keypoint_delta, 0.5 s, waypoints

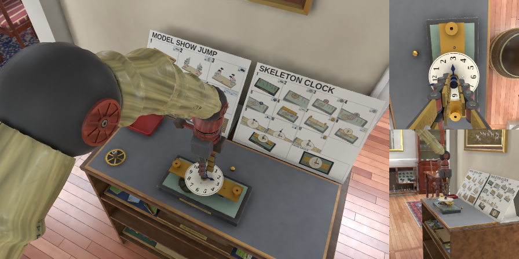R 39 753 474, 1 100 1, -45 1 -89, 13. Base. Camera 895, 1 77 64, 100 -1 0

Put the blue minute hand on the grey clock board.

R520485530497500495503500505 B500500500
